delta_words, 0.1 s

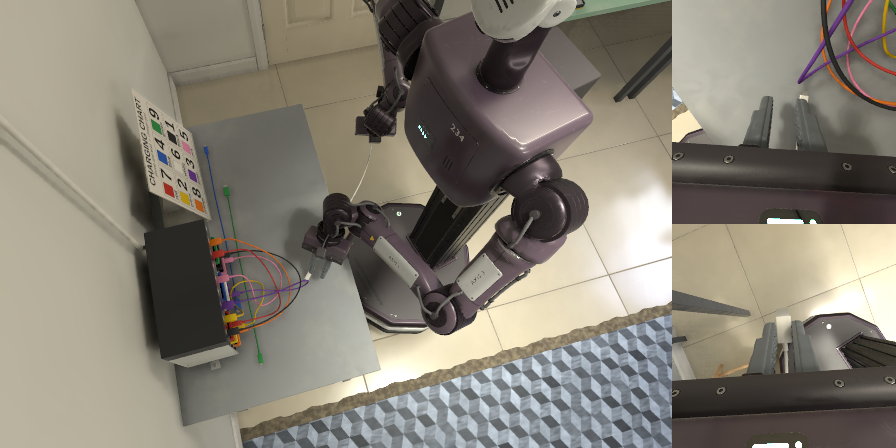R 150 1200 772, 1 90 43, 100 0 -2, 14. L -3 1196 338, -20 87 -46, -91 0 41, 21. Base. Camera 1255, 3 93 37, 100 -4 0

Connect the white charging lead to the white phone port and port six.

R right 0 tipaway 0 close 14 L left 1 down 1 tipnear 1
